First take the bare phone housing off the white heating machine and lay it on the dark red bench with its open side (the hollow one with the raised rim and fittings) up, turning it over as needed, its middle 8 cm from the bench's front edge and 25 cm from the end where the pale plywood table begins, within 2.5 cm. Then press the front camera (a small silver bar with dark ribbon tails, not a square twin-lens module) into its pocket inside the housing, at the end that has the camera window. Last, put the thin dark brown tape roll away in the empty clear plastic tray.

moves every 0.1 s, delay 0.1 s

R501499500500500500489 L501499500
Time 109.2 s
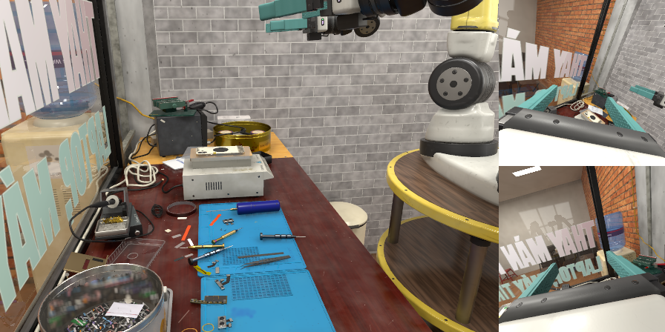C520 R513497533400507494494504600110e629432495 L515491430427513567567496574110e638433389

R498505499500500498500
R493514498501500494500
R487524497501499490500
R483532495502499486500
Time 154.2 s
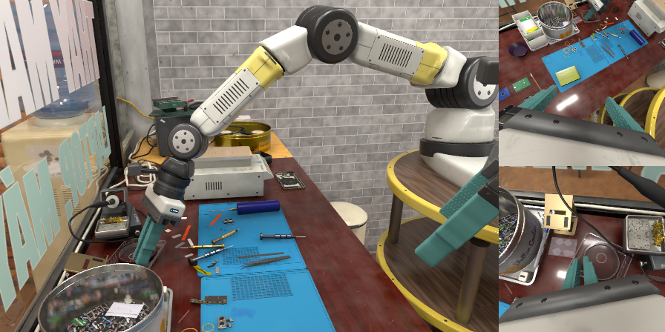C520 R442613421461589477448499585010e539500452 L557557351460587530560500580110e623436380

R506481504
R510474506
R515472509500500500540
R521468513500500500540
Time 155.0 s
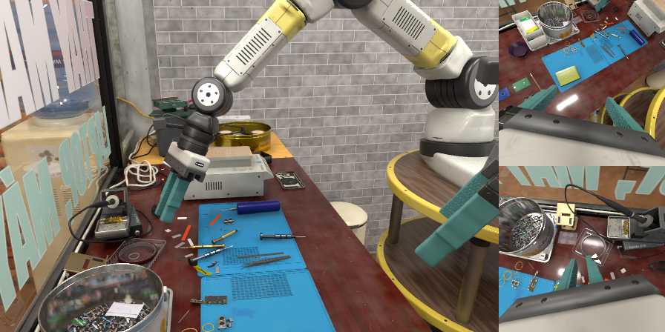C520 R457588430460589477448499586044e552471460 L557557351460587530560500580110e623436380

R523472514500500499522
R517479511
R512486507
R507493504
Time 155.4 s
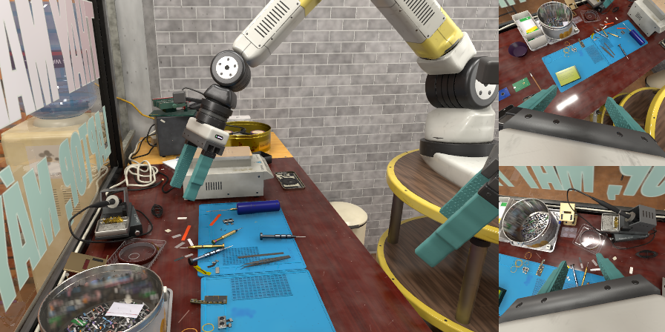C520 R465579435461589477448500586066e558463463 L557557351460587530560500580110e623436380

hold
R501499500
R501499500
hold
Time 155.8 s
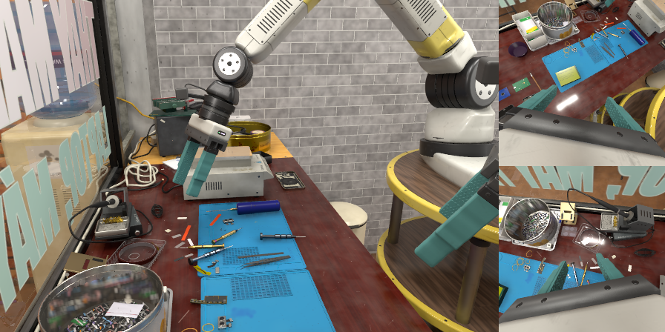C520 R465578435461589477448500586066e560461463 L557557351460587530560500580110e623436380

hold
hold
hold
hold
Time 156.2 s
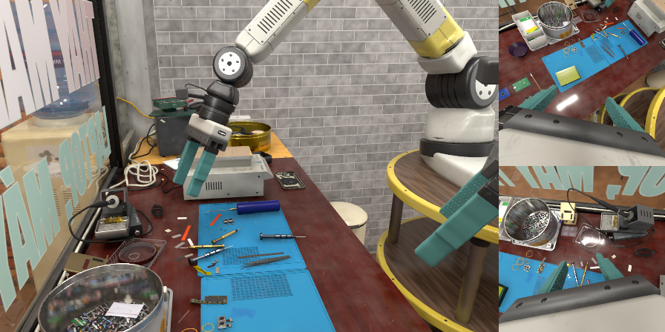C520 R466578435461589477448500586066e560461463 L557557351460587530560500580110e623436380

hold
hold
hold
hold
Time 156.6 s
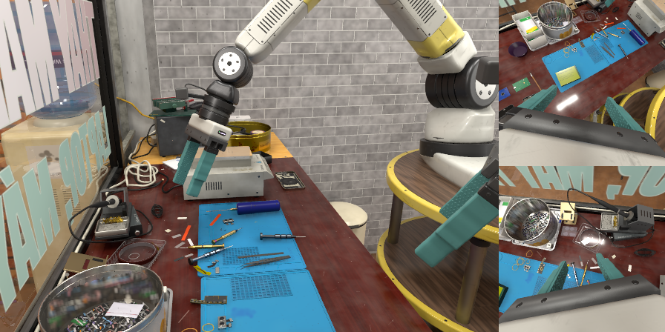C520 R466578435461589477448500586066e560461463 L557557351460587530560500580110e623436380

done
